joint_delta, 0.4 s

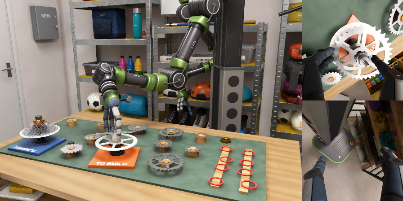R joints 2 -48 121 0 -100 -62, 92 -143 844, -4 56 -82, 63 65 42, 126, tips 0 -75 146, 12 74 147, -12 74 147. L joints 28 24 82 -55 -92 -104, 506 590 1000, -6 27 -96, -36 89 27, 90, tips 0 54 146, 12 -53 147, -12 -53 147. Torso joints 728. Base. Camera 427 1541 1352, -6 -97 -24, -100 7 -2

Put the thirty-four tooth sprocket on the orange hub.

R501500500500500499500i500500500m500500500 L511514497531485474485t500495500i500504500m500505500 B500500500
